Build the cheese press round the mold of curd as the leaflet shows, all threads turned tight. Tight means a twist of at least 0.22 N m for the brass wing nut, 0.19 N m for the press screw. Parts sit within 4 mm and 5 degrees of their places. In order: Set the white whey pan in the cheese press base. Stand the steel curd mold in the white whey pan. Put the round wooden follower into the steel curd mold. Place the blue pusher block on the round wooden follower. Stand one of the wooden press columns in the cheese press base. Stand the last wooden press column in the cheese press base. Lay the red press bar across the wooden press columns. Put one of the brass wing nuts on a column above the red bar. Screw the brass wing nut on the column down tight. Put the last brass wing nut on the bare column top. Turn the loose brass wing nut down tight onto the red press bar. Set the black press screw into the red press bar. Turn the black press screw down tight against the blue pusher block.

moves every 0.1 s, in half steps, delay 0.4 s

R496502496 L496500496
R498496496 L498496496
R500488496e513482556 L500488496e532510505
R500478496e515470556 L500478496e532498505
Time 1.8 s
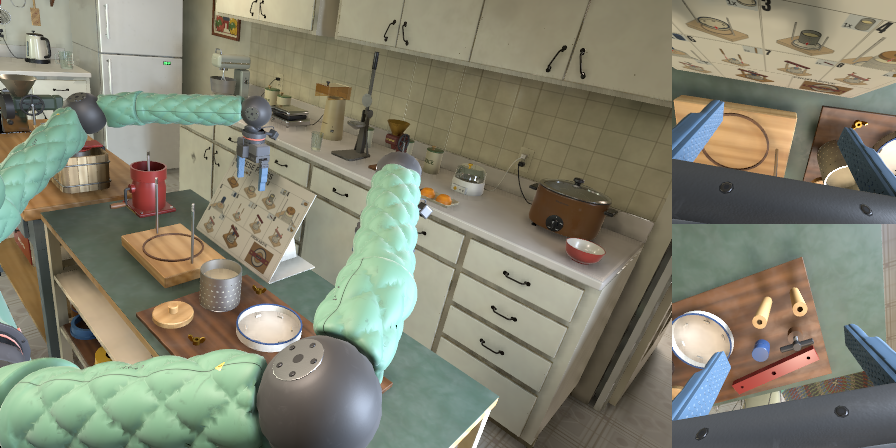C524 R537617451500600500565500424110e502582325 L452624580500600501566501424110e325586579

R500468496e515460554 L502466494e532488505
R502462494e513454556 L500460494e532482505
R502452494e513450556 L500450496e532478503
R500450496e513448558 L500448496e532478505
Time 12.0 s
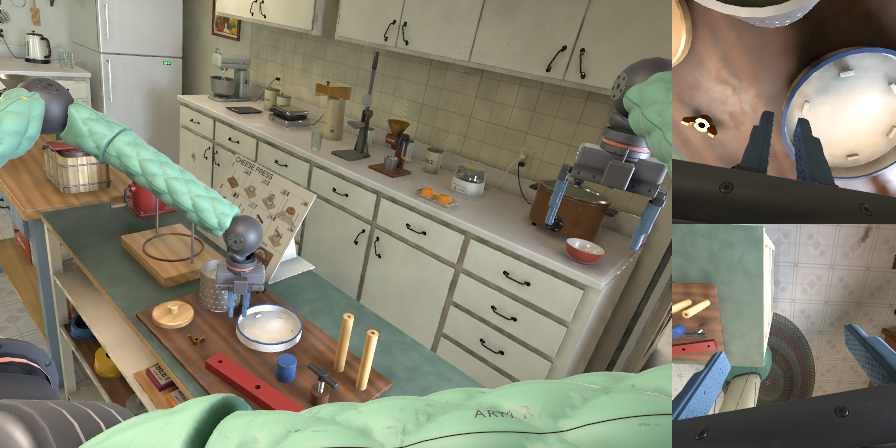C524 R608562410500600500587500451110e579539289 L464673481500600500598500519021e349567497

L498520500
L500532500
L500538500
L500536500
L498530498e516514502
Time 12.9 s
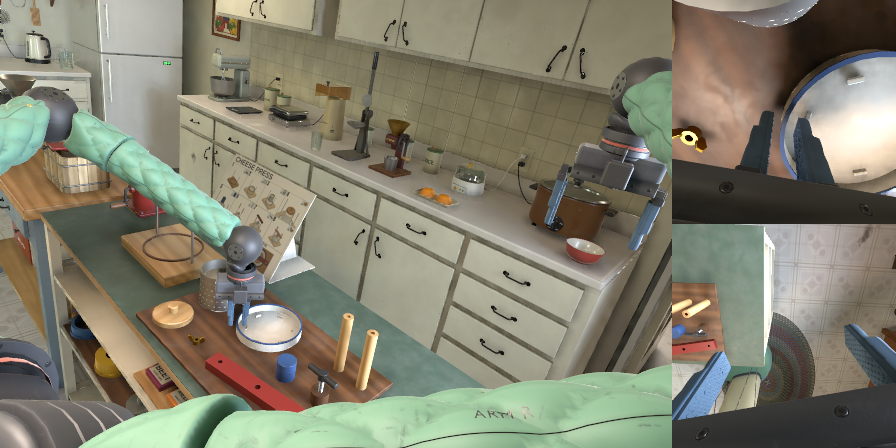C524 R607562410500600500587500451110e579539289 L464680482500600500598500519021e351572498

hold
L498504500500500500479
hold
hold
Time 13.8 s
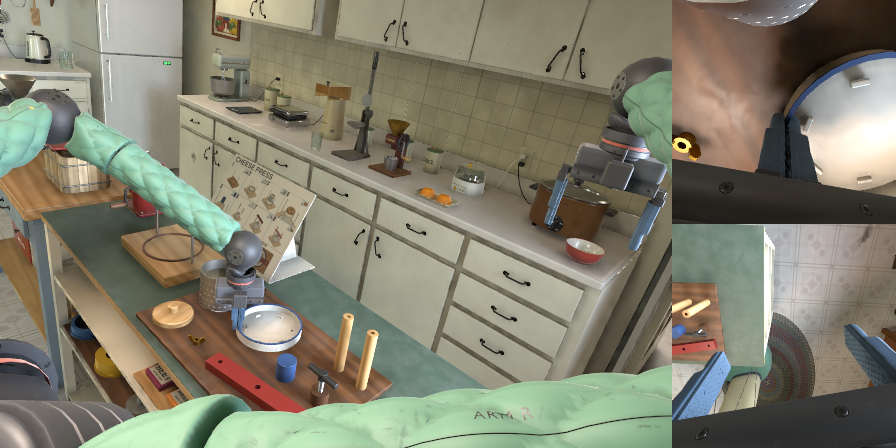C524 R607562410500600500587500451110e579539289 L464682482500600500598500519002e352572498

L498456500
L498434500e490466496
L494416500e488454492
L490408502e480456492
L484410510500498498500e472464493
L478414518e470462491
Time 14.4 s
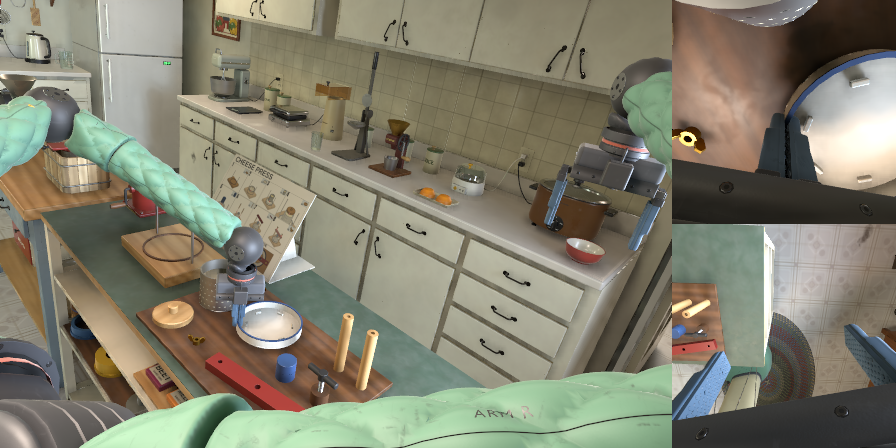C524 R608562410500600500587500451110e579539289 L464678482499600500598501519002e351570498

L469424527e462468491
L461428533e456474491
L453432541e450476489
L443440547e446478487
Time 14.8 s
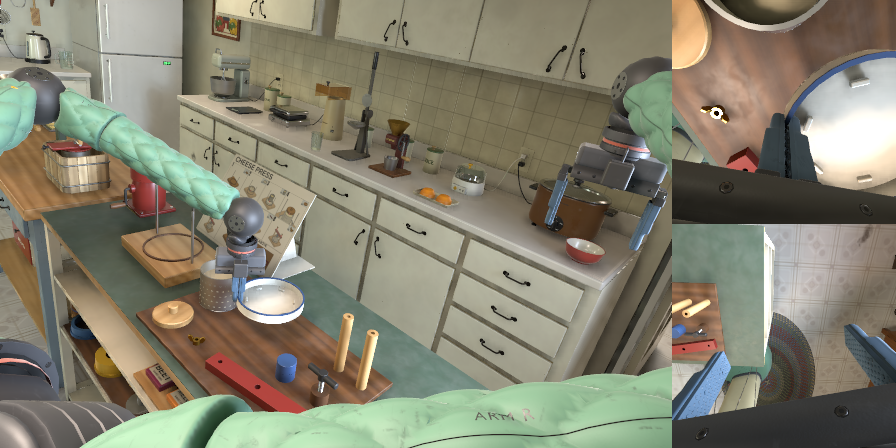C524 R607562410500600500587500451110e579539289 L463659483500600500598500519002e345560496

L437446555
L431452559500498500500
L425458566
L421460568502498498500e440500485
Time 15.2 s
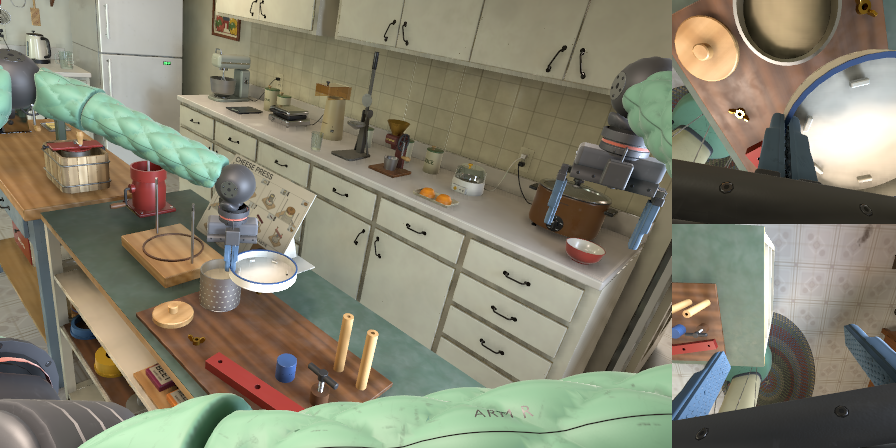C524 R607562410500600500587500451110e579539289 L455644490500600500598500519002e333554494

L417458572502498498500e438496481
L419460570e446498483
L419462570500498500500e454502485
L421462568e458502485
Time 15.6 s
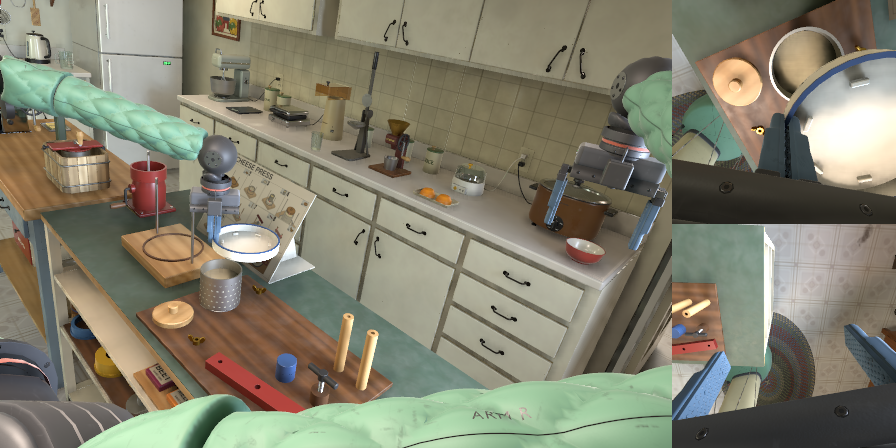C524 R607562410500600500587500451110e579540289 L442633502500600500598500520002e318552490

L419462570e460504485
L421460570e462504485
L419460570e468504487
L419462568502498498500e474504489
